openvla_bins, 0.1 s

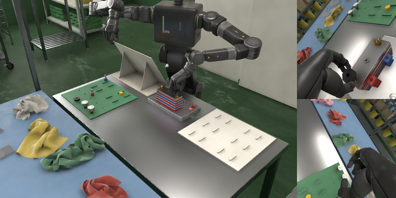R -197 -322 1641, 2 85 52, -26 51 -82, 16, tips 17 25 106, 17 69 108, 7 43 74, -10 40 66, -21 39 60. L 166 -49 1622, 2 85 52, 96 -16 22, 31, tips 15 -24 124, 24 -70 125, 6 -70 125, -10 -42 56, -22 -42 51. Base. Camera 968, -2 -85 -52

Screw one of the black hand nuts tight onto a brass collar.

128 128 128 128 128 128 44 128 128 128 128 128 128 128 128 128 128 128 128 128 128 128 128 129 129 129 151 142 42 128 128 128 128 128 128 128 128 128 128 128 128 128 128 128 128 128 128
